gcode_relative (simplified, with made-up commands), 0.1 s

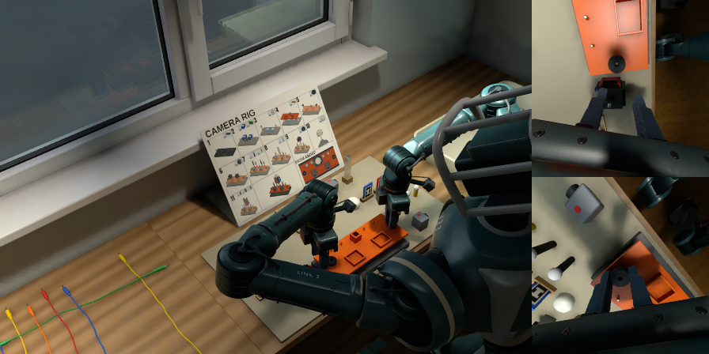R 373 -107 77, 0 0 -100, -87 50 0, 25. L 372 151 115, 0 0 -100, -94 34 0, 39. Base. Camera -318 773 1188, 62 -43 -65, -61 -79 -5

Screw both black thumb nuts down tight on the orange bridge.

T1 G91 G1 X0.0 Y0.0 Z0.0 A0.0 B0.0 C0.0 S13.8
T2 G91 G1 X0.2 Y-6.7 Z0.0
